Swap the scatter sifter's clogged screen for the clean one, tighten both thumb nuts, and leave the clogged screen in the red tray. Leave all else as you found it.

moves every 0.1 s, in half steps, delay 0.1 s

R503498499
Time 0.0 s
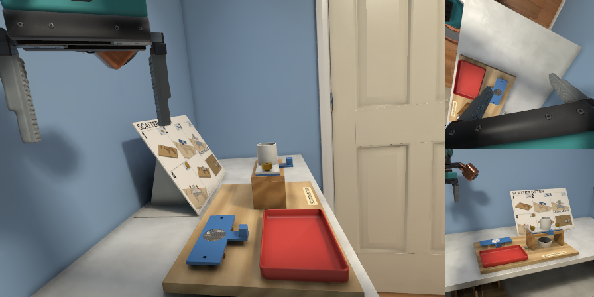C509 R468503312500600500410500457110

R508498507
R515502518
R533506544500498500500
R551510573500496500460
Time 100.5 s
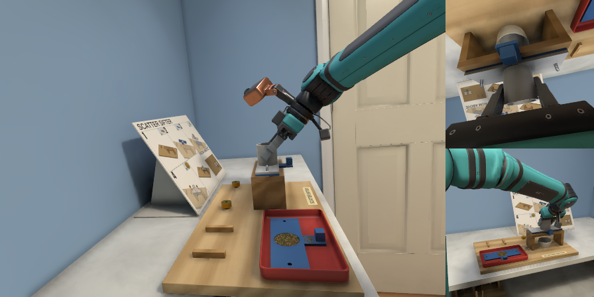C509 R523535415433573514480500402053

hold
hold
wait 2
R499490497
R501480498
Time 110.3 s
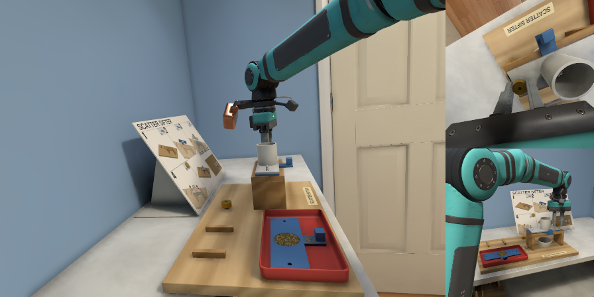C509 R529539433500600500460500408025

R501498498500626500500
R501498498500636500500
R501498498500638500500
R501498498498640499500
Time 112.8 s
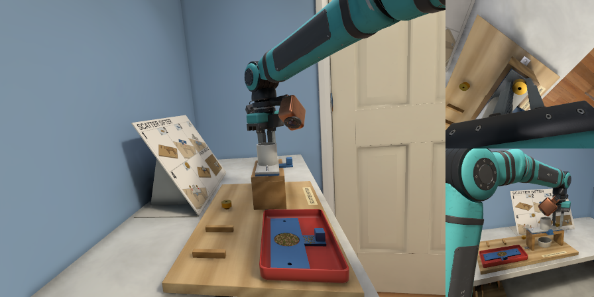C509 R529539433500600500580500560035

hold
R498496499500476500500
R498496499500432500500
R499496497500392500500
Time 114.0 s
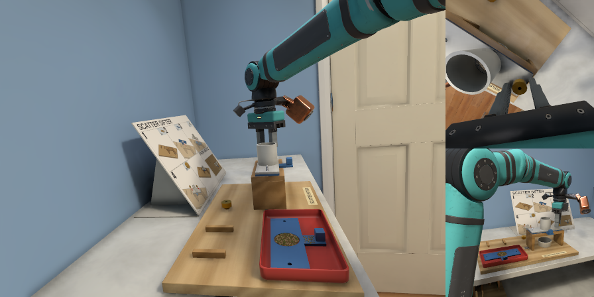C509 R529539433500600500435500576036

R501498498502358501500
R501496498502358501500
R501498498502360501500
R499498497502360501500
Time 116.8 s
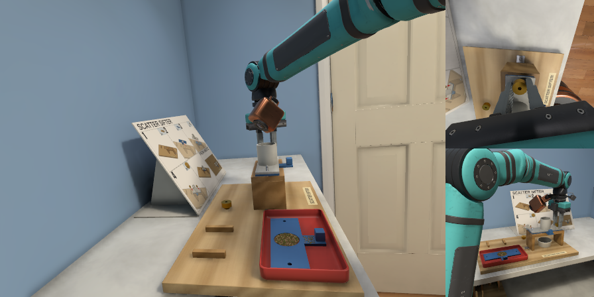C509 R529539433500600500600500506025

R501498498500632500500
R501498498500638500500
R501498498500640500500
R501498498500640500500
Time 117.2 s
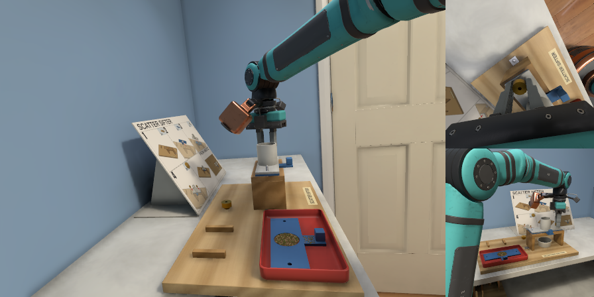C509 R529539433500600500577500437025

R501498498500642500500
R501498498500642500500
R501498498500642500500
R501498498500642500500
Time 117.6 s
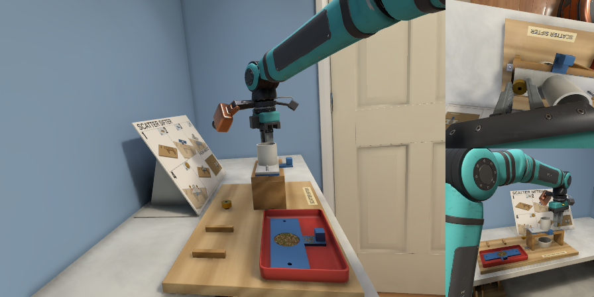C509 R529539433500600500506500400025

R501498498500640500500
R501498498500640500500
R501498498500640500500
R501498498500642500500
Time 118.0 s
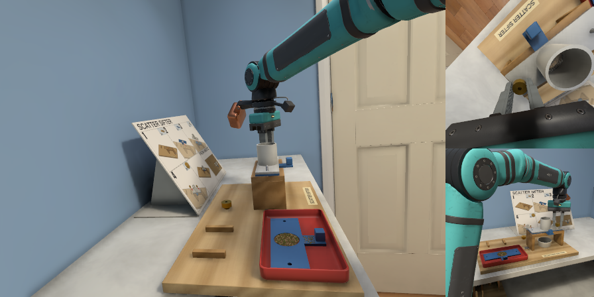C509 R529539433500600500431500427025

R501498498500642500500
R501498498500642500500
R501498498500640500500
R501498498500640500500
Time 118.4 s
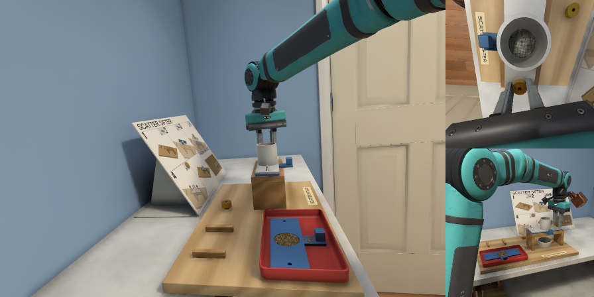C509 R529539433500600500400500502025

R501498498499642502500
R501498498499642502500
R501498498499642502500
R501498498500640500500
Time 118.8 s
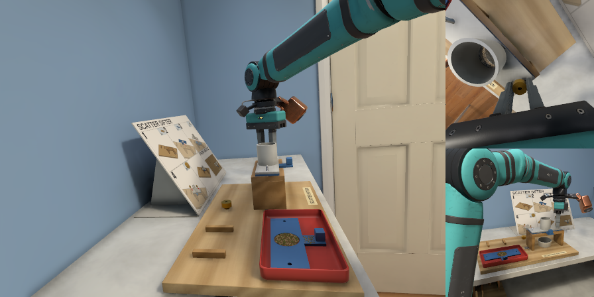C509 R529539433500600500433500574025

R501498498500640500500
R501498498500640500500
R501498498500642500500
R501498498500642500500
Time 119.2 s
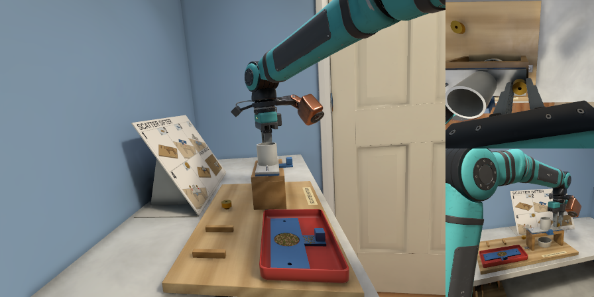C509 R529539433500600500509500600025

R501498498499642502500
R501498498499616502500
R501498498499572502500
R501498498499532502500
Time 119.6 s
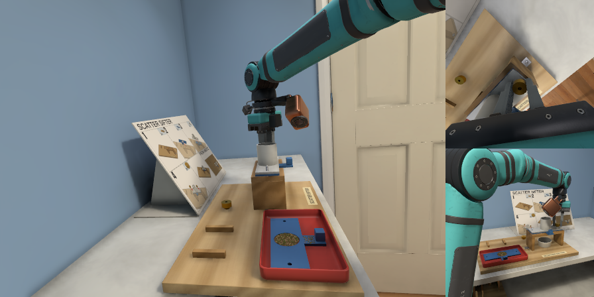C509 R529539433500600500575500566025

hold
hold
hold
R501498498500500500511
hold
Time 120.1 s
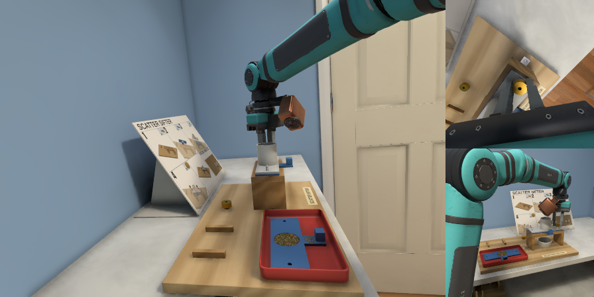C509 R529539433500600500580500560025

hold
hold
R499498497499492502500
R499498497500454500500
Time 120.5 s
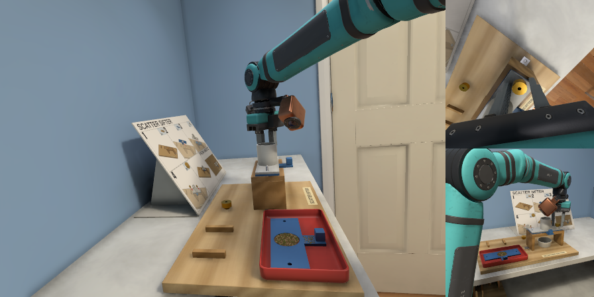C509 R529539433500600500580500560036

R501496498500410500500
R501496498500376500500
R501496498500364500500
R501498498500360500500
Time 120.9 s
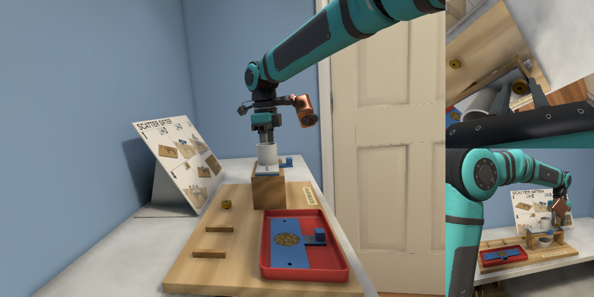C509 R529539433500600500541500591036

R501498498502360501500
R501498498502358501500
R501498498502358501500
R499498497503358499500
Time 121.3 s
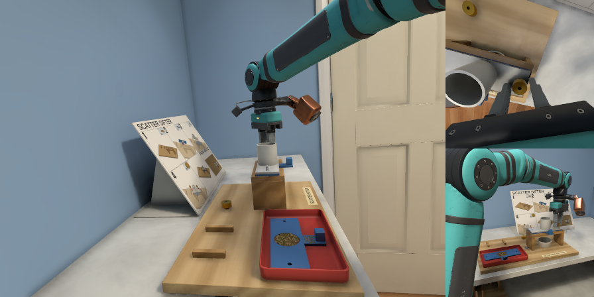C509 R529539433499600499461500592036

R499498497502360501500
R499496497502360501500
R501496498500360500500
R501496498502358501500
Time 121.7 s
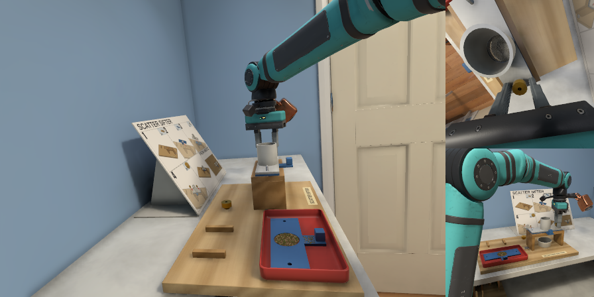C509 R529539433500600499406500534036

R501498498502358501500
R501498498502358501500
R501498498502360501500
R501498498500360500500
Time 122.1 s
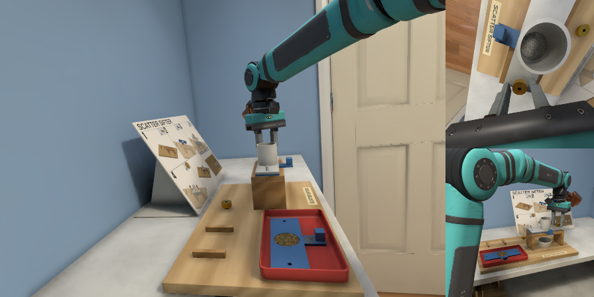C509 R529539433500600500411500454036

R501498498500360500500
R501498498500358500500
R501498498499358502500
R501496498499360502500
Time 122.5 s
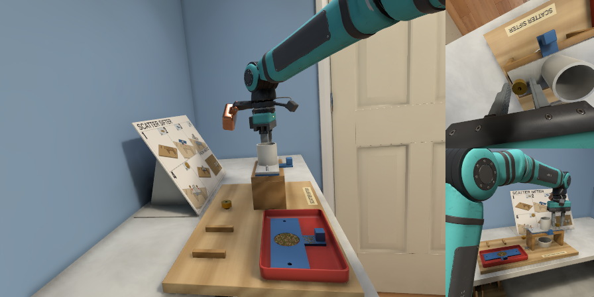C509 R529539433500600500473501404036

R501496498499360502500
R501496498500360500500
R501498498500358500500
R501498498500358500500
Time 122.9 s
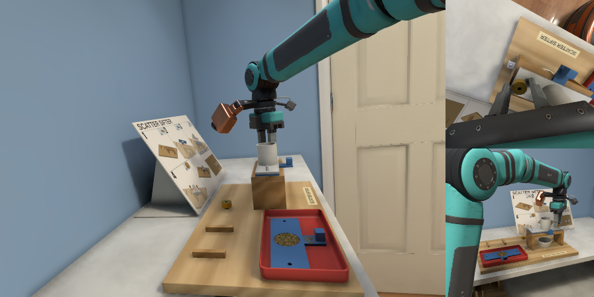C509 R529539433500600500552501415036

R500498500500360500500
R501498498500360500500
R501498498500366500500
R499498497498404499500
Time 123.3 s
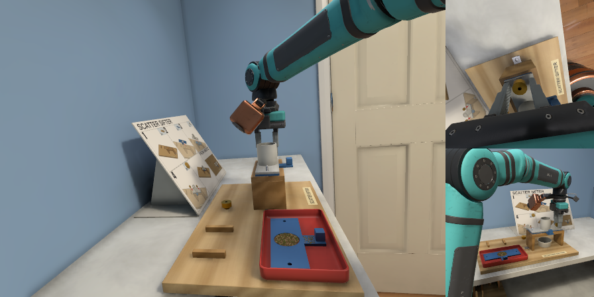C509 R529539433499600500598501480036

hold
hold
R501496498501496498479
hold
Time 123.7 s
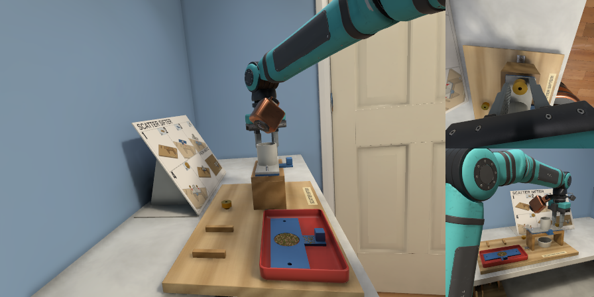C509 R529539433500600500599500512036

hold
hold
R501498498500508500500
R501498498500546500500
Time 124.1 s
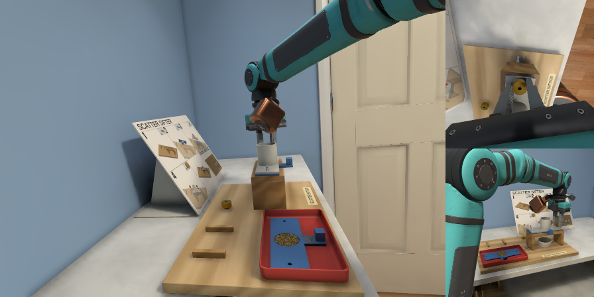C509 R529539433500600500599500513025

R501498498500590500500
R501498498500624500500
R501498498500638500500
R501498498500640500500
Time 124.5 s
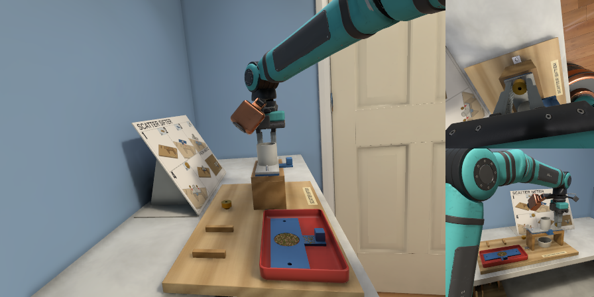C509 R529539433500600500593500463025

R501498498500640500500
R501498498500640500500
R501498498500642500500
R501498498500642500500
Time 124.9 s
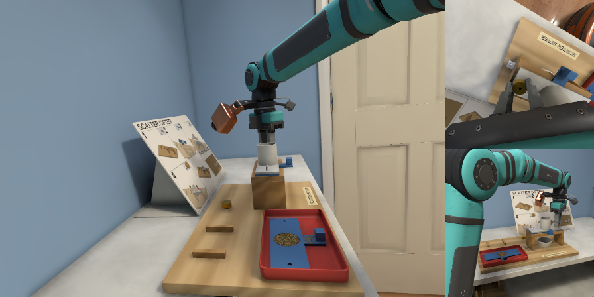C509 R529539433500600500536500407025

R501498498500642500500
R501498498500640500500
R501498498500640500500
R501498498500640500500
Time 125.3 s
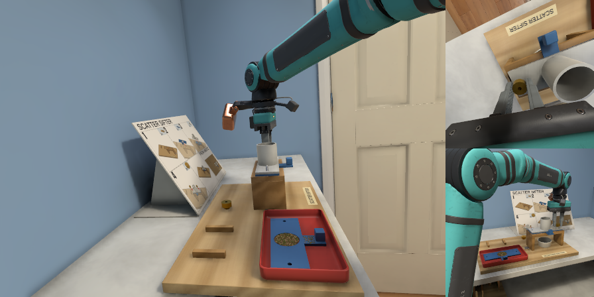C509 R529539433500600500456500410025

R501498498500642500500
R501498498500642500500
R501498498500642500500
R501498498500640500500
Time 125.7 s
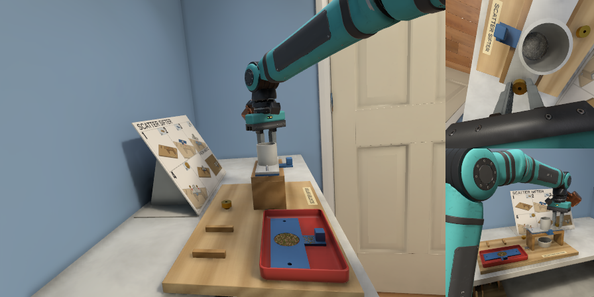C509 R529539433500600500404500471025

R501498498500640500500
R501498498500640500500
R501498498500642500500
R501498498499642502500
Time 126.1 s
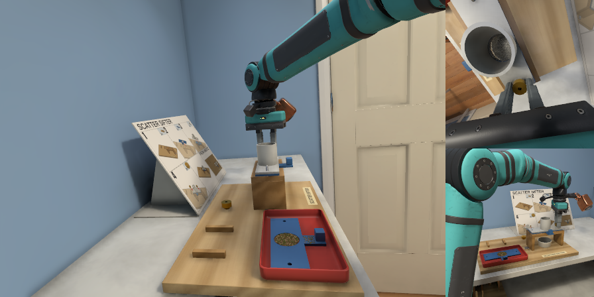C509 R529540433500600500414500550025

R501498498499642502500
R501498498499640502500
R501498498500640500500
R501498498500640500500
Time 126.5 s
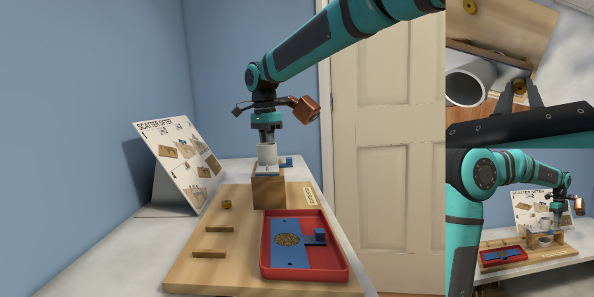C509 R529540433500600500478500598025

R501498498500642500500
R501498498499642502500
R501498498499634502500
R501498498499594502500
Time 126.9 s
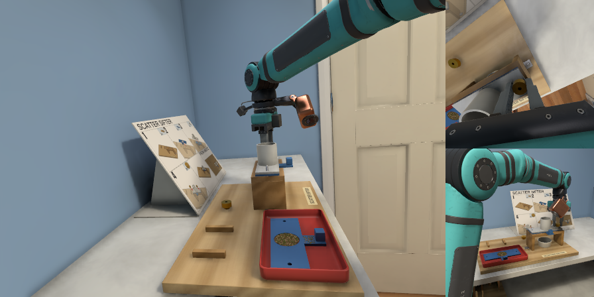C509 R529540433500600500557500582025

R501498498499550502500
hold
hold
hold
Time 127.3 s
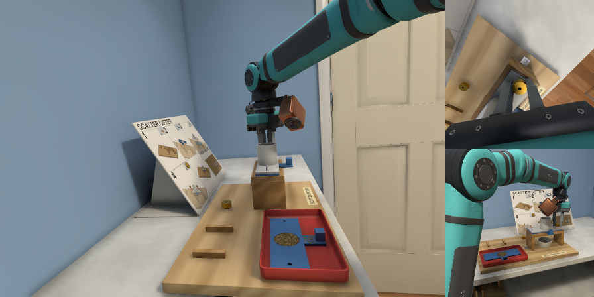C509 R529540433500600500579500561025

hold
R501498498500500500511
hold
hold
hold
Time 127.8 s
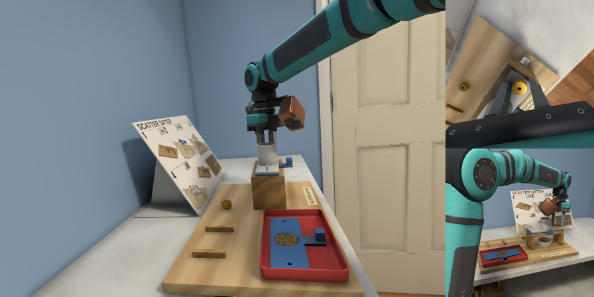C509 R529540433500600500580500561036

R499496497499476502500
R499496497500432500500
R501496498500392500500
R501498498500368500500
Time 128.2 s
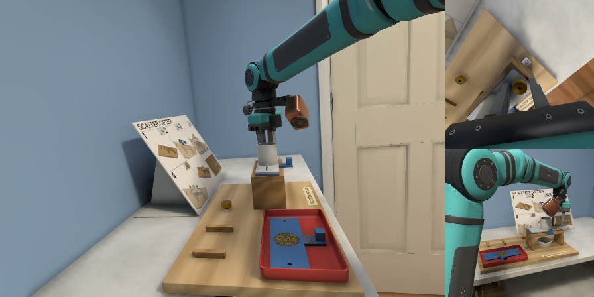C509 R529540433500600500565500576036

R501498498500362500500
R501498498500360500500
R501498498502358501500
R501498498502358501500
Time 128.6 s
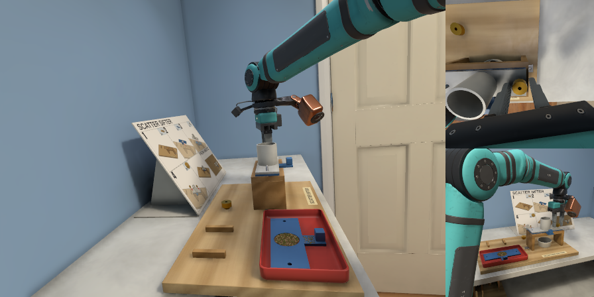C509 R529540433500600499491501600036

R501498498502358501500
R499496497502360501500
R499496497502360501500
R501496498502360501500
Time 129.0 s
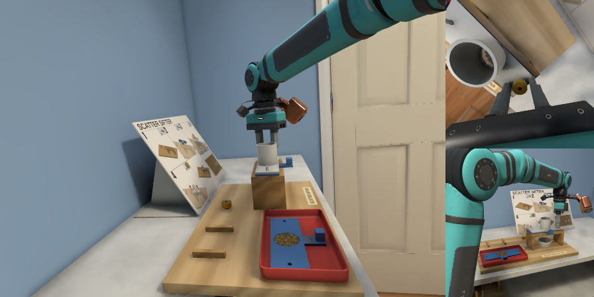C509 R529540433500600499421500561036

R501498498502358501500
R501498498502358501500
R501498498502358501500
R501496498502360501500
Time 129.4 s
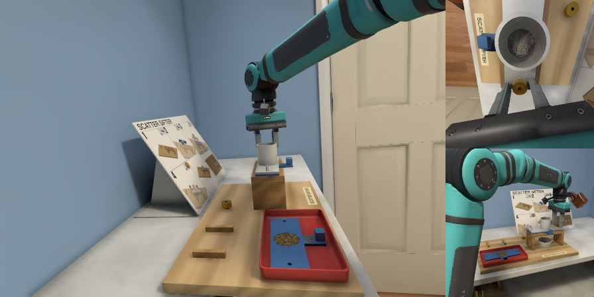C509 R529540433500600500401500483036

R501496498502360501500
R501498498500360500500
R501498498500358500500
R501498498500358500500
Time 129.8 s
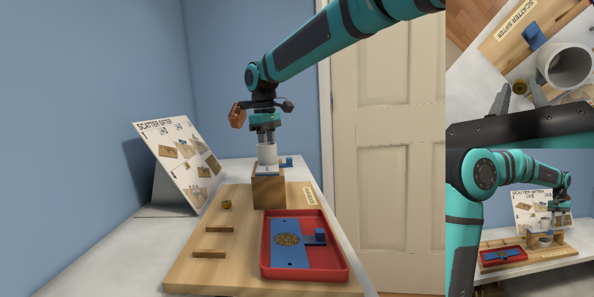C509 R529540433500600500445500416036

R501498498499360502500
R501498498499360502500
R501498498500360500500
R501498498500358500500
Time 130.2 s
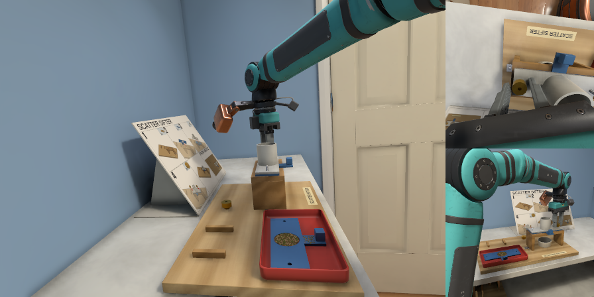C509 R529540433500600500524500403036

R499496497500358500500
R499496497500358500500
R498498499500360500500
R501498498500360500500
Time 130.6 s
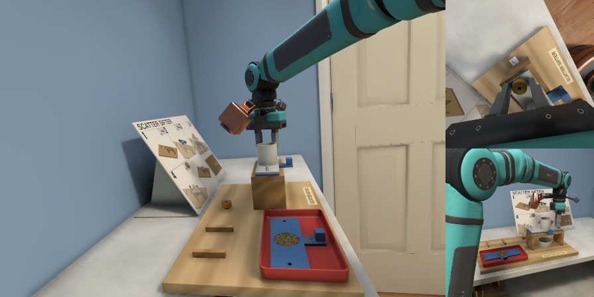C509 R529539433499600501588501452036

R501498498498384499500
R501498498498428499500
hold
R501498498501492498500
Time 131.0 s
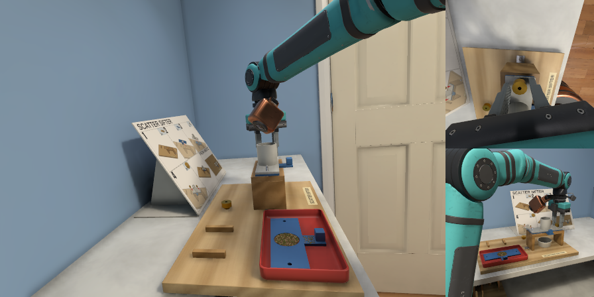C509 R529540433499600500599501511036

R501496498501498498479
hold
hold
hold
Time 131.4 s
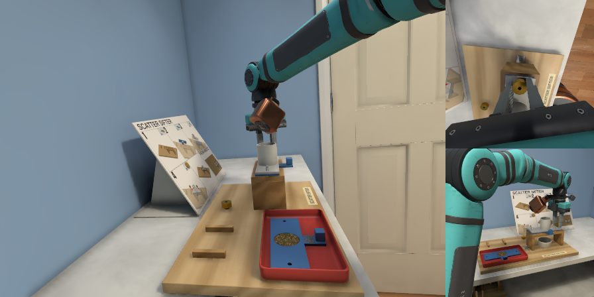C509 R529540433500600500599500513025

R501498498500524500500
R501498498500566500500
R501498498500604500500
R501498498500626500500
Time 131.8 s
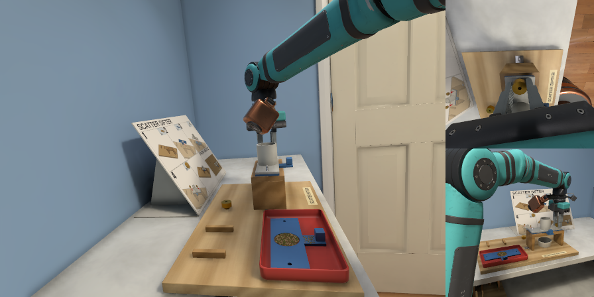C509 R529540433500600500600500492025

R501498498500632500500
R501498498500632500500
R501498498500632500500
R501498498500634500500
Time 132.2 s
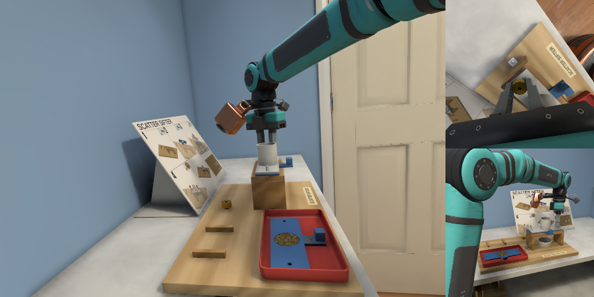C509 R529540433500600500567500426025

R501498498500634500500
R501498498500634500500
R501498498500634500500
R501498498500634500500
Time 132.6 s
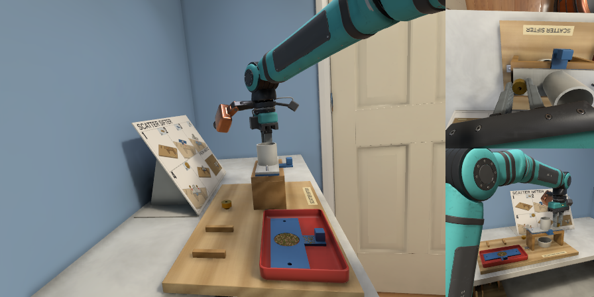C509 R529540433500600500495500400025

R501498498500634500500
R501498498500634500500
R501498498500634500500
R501498498500634500500
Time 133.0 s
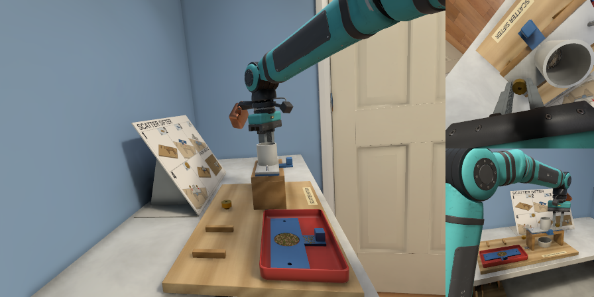C509 R529540433500600500426500433025

R501498498500634500500
R501498498500634500500
R501498498500632500500
R499498497500632500500
